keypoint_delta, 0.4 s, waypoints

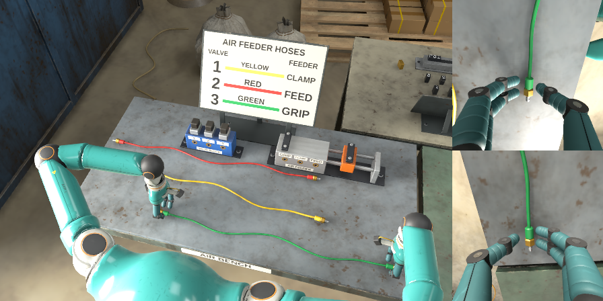R 456 1219 554, 0 100 0, 28 0 96, 26, tips 0 -22 145, 12 21 146, -12 21 146. L -252 1219 765, 1 100 -1, -28 -1 -96, 26, tips 0 22 145, 12 -21 146, -12 -21 146. Base. Camera 1246, -3 77 64, 100 4 0

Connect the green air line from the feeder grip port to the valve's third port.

R500514500501501500500500500t500500500i500500500m500500500 L500512500499499495501499504t500500500i500500500m500500500 B500500500
